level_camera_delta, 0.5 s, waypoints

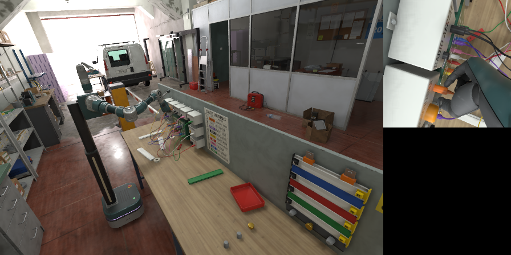R -273 593 1667, 13 60 79, 36 71 -60, 11, tips 15 29 124, 15 66 125, 6 44 70, -10 40 62, -22 40 57. Base. Camera 1763, -5 44 90, 99 11 0

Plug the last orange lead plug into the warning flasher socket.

R470458458489502480503t500497500i500501500m500500503r500500503l500500502 B500500499
